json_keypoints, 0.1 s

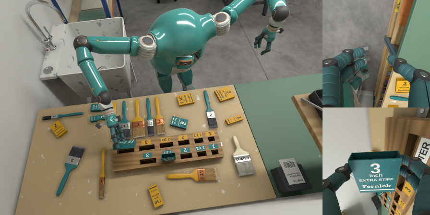R 501 -540 147, 87 -3 -49, -48 12 -87, 79, tips 0 -49 146, 12 47 146, -12 46 147. L 276 422 177, -1 1 -100, 99 -16 -1, 41, tips 0 29 146, 12 -29 147, -12 -29 147. Base. Camera 842 -411 1010, -46 14 -88, 37 93 -5
{"right": {"points": [396.4, -536.3, 205.3, 524.9, -545.8, 189.9, 477.5, -534.1, 104.0], "thumb": [0.0, -49.5, 145.7], "index": [11.5, 46.5, 146.3], "middle": [-11.5, 46.4, 146.7]}, "left": {"points": [277.1, 420.9, 296.9, 306.5, 417.0, 176.7, 246.2, 426.6, 177.2], "thumb": [0.0, 29.5, 145.9], "index": [11.5, -28.7, 146.8], "middle": [-11.5, -28.7, 146.8]}, "base": [0.0, 0.0, 0.000]}

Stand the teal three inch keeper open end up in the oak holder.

{"right": {"points": [416.5, -519.4, 203.3, 542.9, -512.5, 190.8, 508.5, -532.6, 116.5], "thumb": [0.0, -43.6, 145.8], "index": [11.5, 42.7, 146.7], "middle": [-11.5, 41.7, 146.6]}, "left": {"points": [277.1, 420.9, 296.9, 306.7, 417.0, 176.7, 245.9, 426.7, 177.2], "thumb": [0.0, 29.4, 145.9], "index": [11.5, -28.9, 146.5], "middle": [-11.5, -28.9, 146.5]}, "base": [0.2, -0.1, 0.000]}
